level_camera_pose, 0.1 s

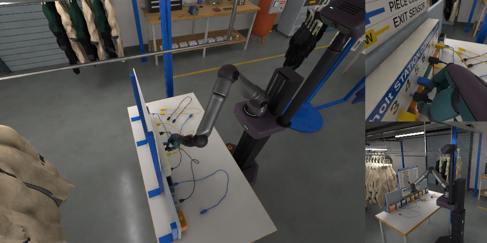R -70 880 548, -55 81 -23, -38 0 92, 4, tips 15 33 124, 16 59 126, 7 45 64, -10 43 57, -22 42 51. Base. Camera 1087, 1 76 65, 100 -1 0
R483720387445581477462500592004t500500500i500500500m500500500r500500500l500500500 B500500500

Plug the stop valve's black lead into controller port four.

R482720387445580477462500592000t502518494i503481493r499500499
